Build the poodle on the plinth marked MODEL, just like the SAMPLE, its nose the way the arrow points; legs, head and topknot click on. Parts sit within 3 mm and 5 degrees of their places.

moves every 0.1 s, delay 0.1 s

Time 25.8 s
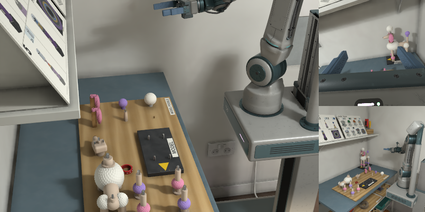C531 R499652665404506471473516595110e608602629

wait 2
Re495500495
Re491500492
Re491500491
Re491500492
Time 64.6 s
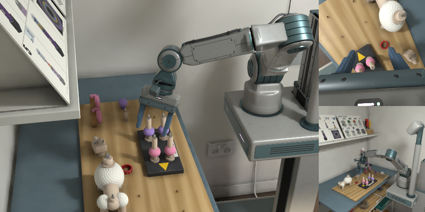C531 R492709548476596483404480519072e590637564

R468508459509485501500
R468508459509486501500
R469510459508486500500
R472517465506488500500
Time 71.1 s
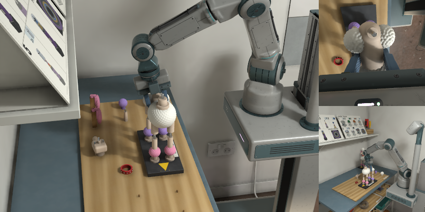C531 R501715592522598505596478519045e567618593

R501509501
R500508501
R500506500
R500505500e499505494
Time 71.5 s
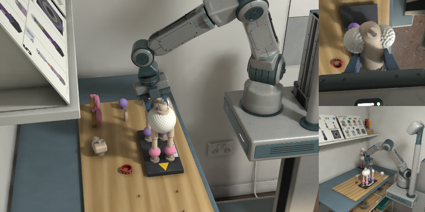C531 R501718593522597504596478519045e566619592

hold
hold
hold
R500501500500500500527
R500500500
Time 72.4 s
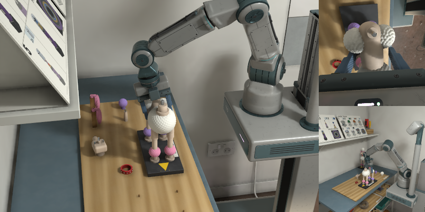C531 R501718592522598504596478519072e566620591

hold
hold
R497487500
R494473500501500500500
R491460499502499501500
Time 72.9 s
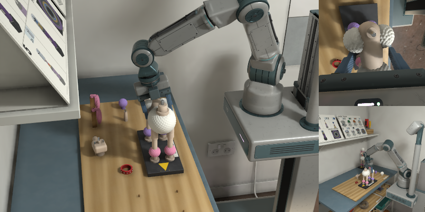C531 R500715592522598504596478519072e567619592

R489454499503499502488
R487450496504499503500
R485451492504498504500
R481461480505497505500e498503495
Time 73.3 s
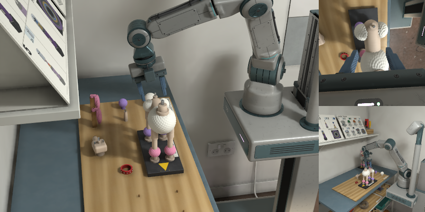C531 R495695591518598509596481519060e570616594

R478476468506498505500
R478498459506498505500
R480516456506497505500
R483528458506497506500
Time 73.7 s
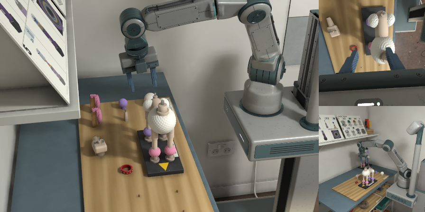C531 R487688577510598517597486521060e566624584

R485534462507497506500
R486539467507497506500
R487543472506497506500
R488547480506498505500
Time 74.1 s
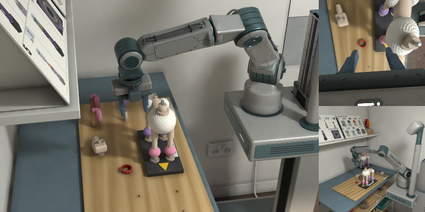C531 R480706560500596528597493525060e563637572

R490550488506498505500e494528480
R491552496505498505500
R493552502504498505500
R495550507504498504500
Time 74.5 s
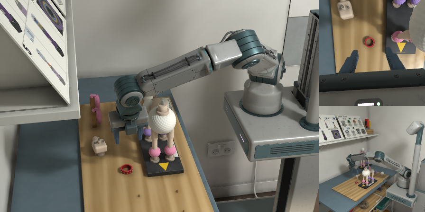C531 R477725557493593535596497527060e561649564

R496546509504498503500
R498537509
R499527506501499501500
R499514503
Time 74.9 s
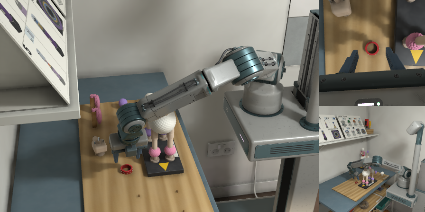C531 R475743561489591539596499529060e560657559

hold
hold
R500499501
R500501501
R499509503
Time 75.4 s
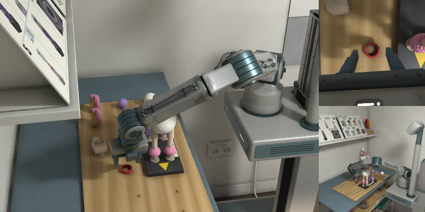C531 R475745561489591539596499529060e560657559

R498517505501500501500
R498519506
R499515504
R500508502
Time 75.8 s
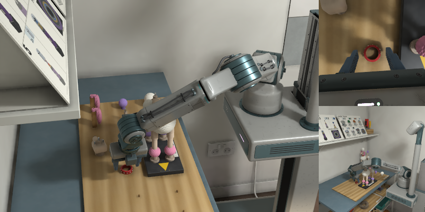C531 R474751563488591540596500529060e559661558

hold
hold
hold
R500500500500500500460
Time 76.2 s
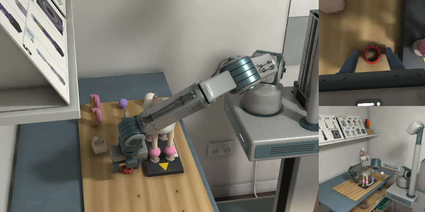C531 R474753563488591540596500529060e559662558

R500500500500500500460
R500500500500500500460
R500500500500500500490
R500498501500500500490
R500487501500500500490
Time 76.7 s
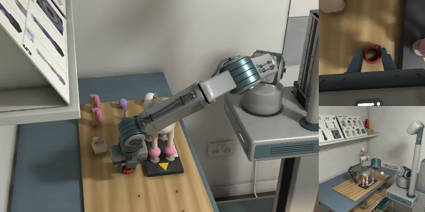C531 R474753563488591540596500529038e559661558

R500473500500499500500
R500460500499495499500
R499453500499491499500
R500450500498487499500
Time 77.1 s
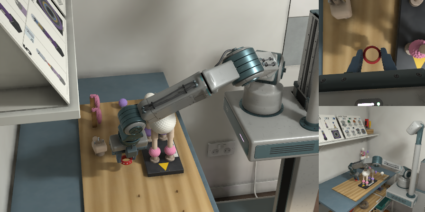C531 R474735563485591538592499538038e562652561

R502450500498485498500
R503453501498484498500
R505457503499483499500
R509461503499483500500e518466523
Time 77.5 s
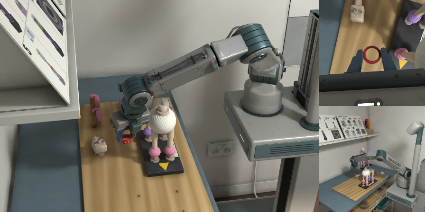C531 R476716564479593531581499559038e568637569

R511462504499483500500
R513464505499484500500
R515466505500484500500
R518467506500483501500
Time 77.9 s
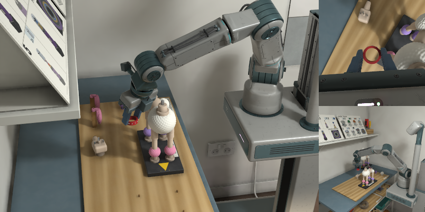C531 R481702565472593525566500575038e577624580

R520468508500483501500
R522468509501483501500
R524468509501484501500
R528468510501484502500
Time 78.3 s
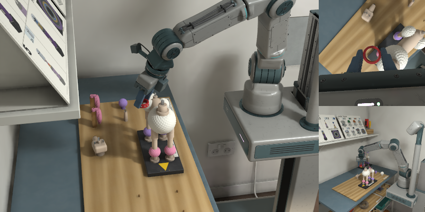C531 R490689569465592517545500589038e587612595

R530471512501484502500
R528491511501486502500
R522512509502489501500
R512522504502493501500
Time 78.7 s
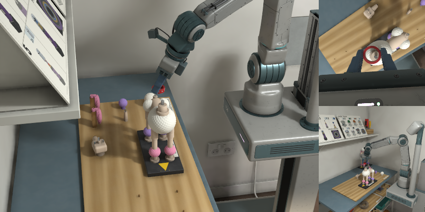C531 R502685574460591511525499597038e593604615

R505520501501496500500e498499502
R501512500e498499499
hold
R500500500
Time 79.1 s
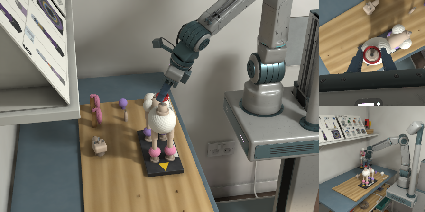C531 R502690574459591510522499597038e593604616

hold
R500501500
R500508500499500500500
R500515499
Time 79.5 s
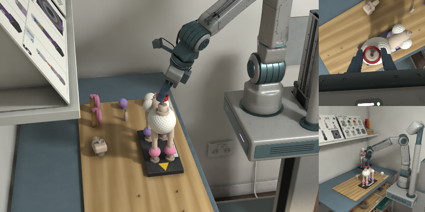C531 R502691574459591510522500597038e593604615

R500515499
R500511499
R500508501
R500508501
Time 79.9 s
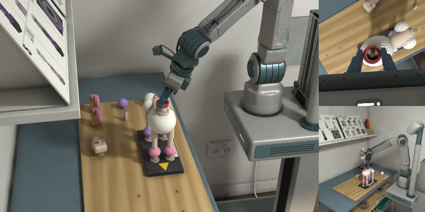C531 R502696574459591510522500597038e593605611

R500508500
R500508500
R500507500
R500505500
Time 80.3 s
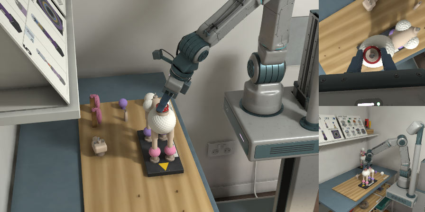C531 R502700574459591509523500597038e593606609

hold
hold
R500500500500500500522
hold
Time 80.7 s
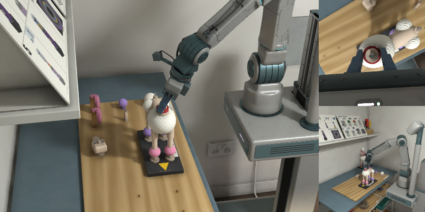C531 R502700574459591510523500597038e593606609

hold
hold
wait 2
R502487500
R503474499499502500500
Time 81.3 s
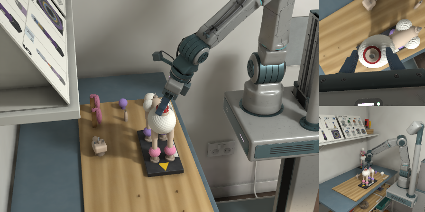C531 R502700574459591510523500597060e593605610

R496468502497506498500
R484473504495509496508
R471493506494513495500
R464515508493515495500
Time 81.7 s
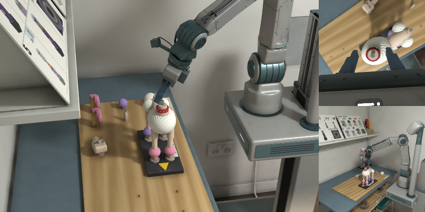C531 R499688574464593508532504595068e591606610

R462526508493516494500
R463527509493516494500
R466525509493516494500
R468524508494516494500
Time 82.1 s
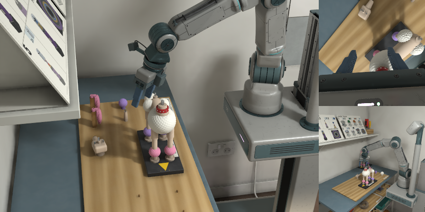C531 R483699578474596507554509584068e577614595

R469524507495516494500
R468524507495516494500e461528480
R467524508495517494500e460532481
R466524508496517493500e458537482
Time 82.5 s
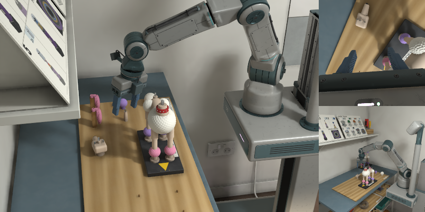C531 R468710581486599504575508565068e560626586

R464526508496517493500e455543483
R464529508497516494500e455545489
R469534507497514494500e459543495
R476537506498512495500e466542495
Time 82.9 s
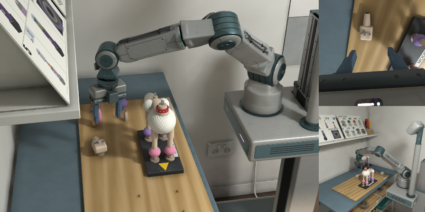C531 R455721583496600502588503548068e541644581

R486534504499509497500e479532495
R495527501499505499500
R500514500
R501505500500500500500
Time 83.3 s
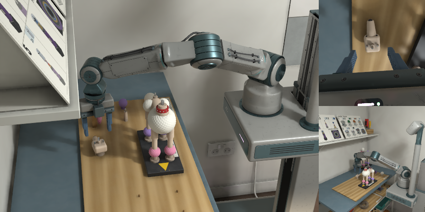C531 R450734585500600500593500538068e535654580

hold
hold
hold
hold
R500510501
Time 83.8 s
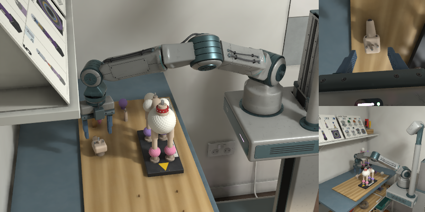C531 R450734585500600501593499538068e535654579

R500521501
R500529501
R500529501
R500525501
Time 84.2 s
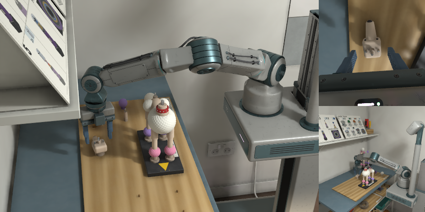C531 R450745585500600501593499538068e533658578

R500518500
R500509500
R500503500
hold
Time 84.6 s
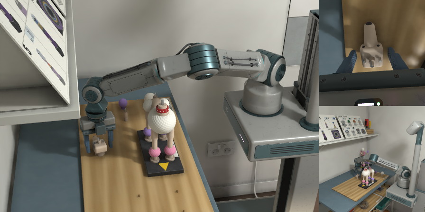C531 R450750585500600501593499538068e532661578

hold
R500499500500500500460
R500499500500500500460
R500500500500500500460
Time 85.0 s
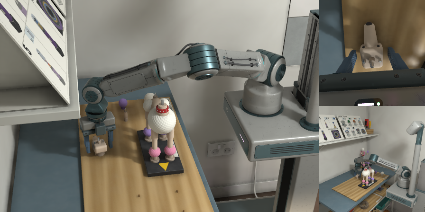C531 R450750585500600501593499538044e532661578

R500500500500500500490
R500498500500500500490
R500487500500500500490
R501473500500502500500
R504459500500513500500
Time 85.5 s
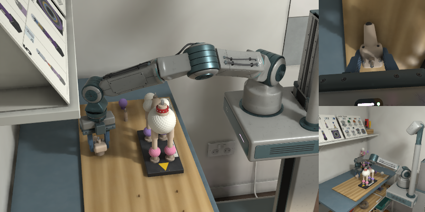C531 R450746585500600501593499538043e533658578

R507452499500526500500
R512453498500534500500
R517458496499537500500
R520464496499539500500
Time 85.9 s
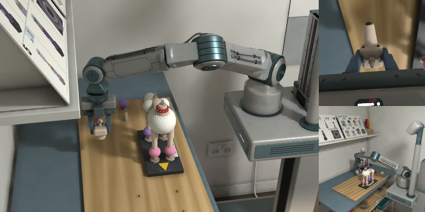C531 R454725584500600500600500493043e541650576

R522469495500539499500
R523473495500539499500
R522474495500539500500
R522475496500539500500
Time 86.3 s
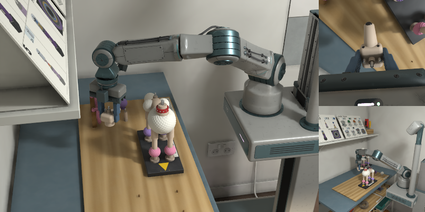C531 R464713582500600500580500440043e551645572

R521476496500538499500
R521476495500538499500
R521476495500539500500
R521476495500539500500
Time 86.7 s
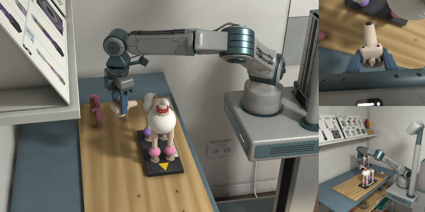C531 R472704580500600500542500409043e560642569

R521476496500539500500
R521477496499539499500
R521476495499538499500e517502491
R521475495500538499500
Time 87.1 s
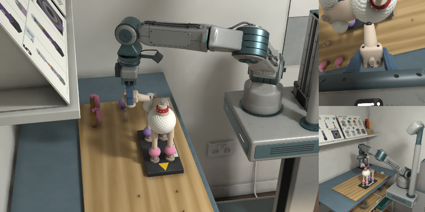C531 R481694578500600499486499401043e568642566

R522475495500539499500
R523474495500539500500
R525473495500539500500
R527472494500539500500e523491500
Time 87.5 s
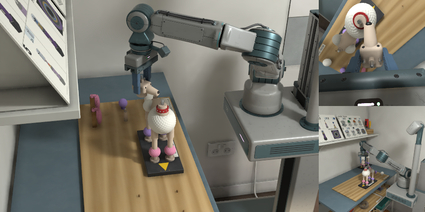C531 R490683576499600500435499424043e576642563

R528474494500538499500e527482507
R527490495500534499500e527491502
R523510496500529500500e522508491
R513521496500520500500e514515487
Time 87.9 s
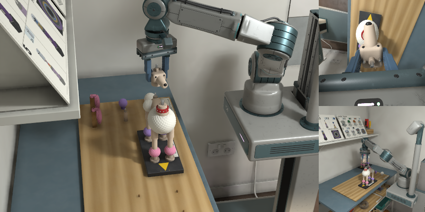C531 R502676574500600500406500467043e587640562

R505521498500511500500e505513490
R500513501
hold
hold
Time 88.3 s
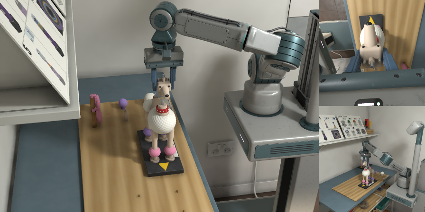C531 R504683573499600500402499481043e589643560

hold
R499507500500500499500
R499515499
R499516499500500499500
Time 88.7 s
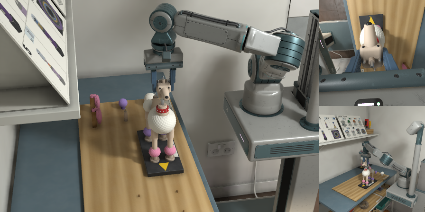C531 R504687573501600500402501481043e588644559

R500512499
R500510501
R500510501
R500512500
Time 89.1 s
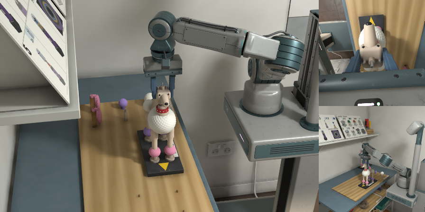C531 R504690573500600499402500481043e589645558

R500516500
R500517500
R500521500500500499500
R500517500
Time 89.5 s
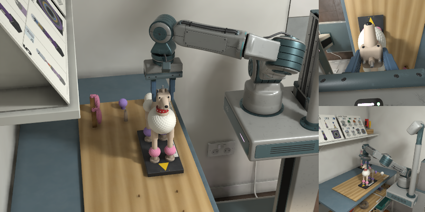C531 R504692573500600499402500481043e589646558

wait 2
R500509500e500506497
R500501500e501503498
R500500500500500500500
R500500500500500500525
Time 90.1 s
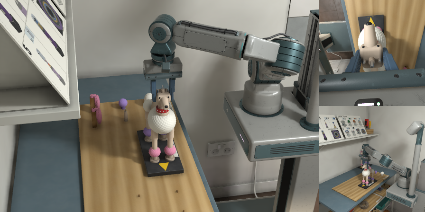C531 R504692573500600499402500481043e589647557

hold
hold
hold
hold
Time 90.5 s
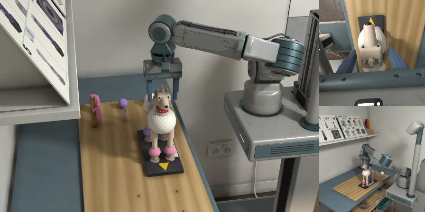C531 R504692573500600499402500481068e589647557

hold
R500486501
R500470501500501500500
R500456501499504501500e500478515
R500449501499507502487e502470522
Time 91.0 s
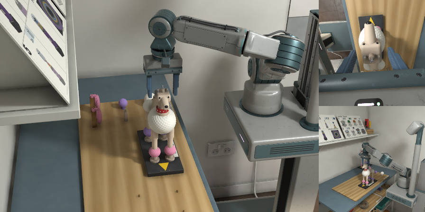C531 R504684573500600500402500482068e589641561

R501445501499509502500e502464528
R500443501500510502500e501465531
R499443500499510502500e498469531
R499443500499511502500e495471533
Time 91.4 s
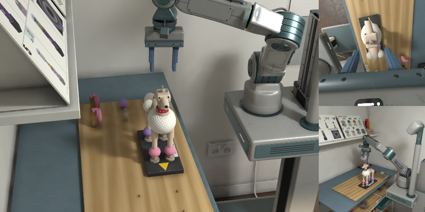C531 R504660573497600499400497495055e589627573

R498443503499512503500e492472535
R496446507498513503500e488475535
R488456519498514503500e482482530
R480470531498514503500
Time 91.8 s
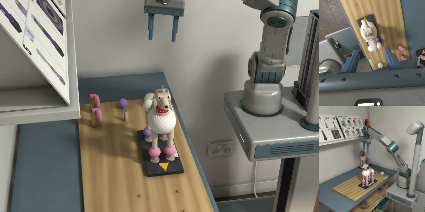C531 R502637575492600498401493513055e583617587

R475494539497515503500
R473515542497515503500
R474528542498515503500
R474532541498516504500
